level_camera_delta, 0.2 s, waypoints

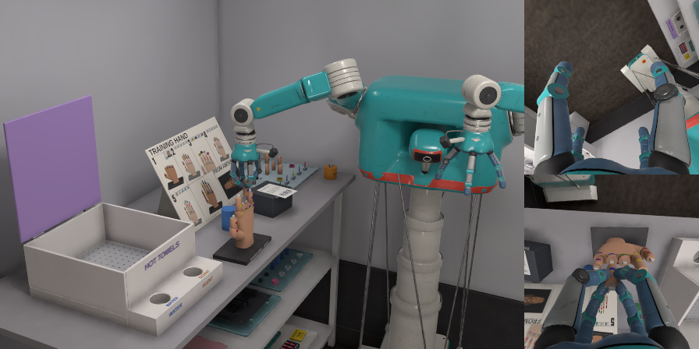R -47 716 1789, 0 100 0, -93 0 -36, 12, tips 0 -12 122, 13 0 123, 0 13 123, -12 0 123. L 494 572 1452, 0 100 0, -93 0 36, 126, tips 0 73 123, 73 0 123, 0 -73 123, -73 0 123. Base. Camera 921, 0 36 93, 100 0 0

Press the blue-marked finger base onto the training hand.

R501505500500494500488t500514492i477500485m500477485r523500485 L500500500 B500500500
